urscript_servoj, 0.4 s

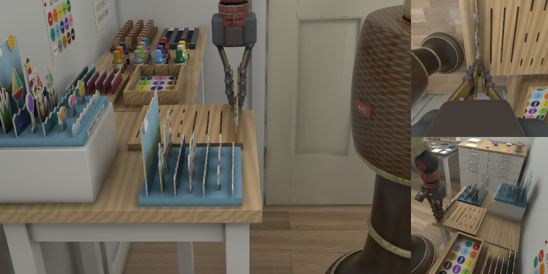R joints 10 13 42 103 0 22 -82, 476 -75 846, -1 0 -100, 95 -31 -1, 6. Torso joints 250. Camera 808 943 1261, -22 -87 -43, -96 26 -4
servoj([0.1687, 0.2286, 0.7319, 1.7970, 0.0034, 0.3910, -1.4229])
rq_move(243)
set_torso([0.250])

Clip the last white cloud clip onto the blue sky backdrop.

servoj([0.1678, 0.1699, 0.7001, 1.8260, 0.0032, 0.4516, -1.4215])
rq_move(254)
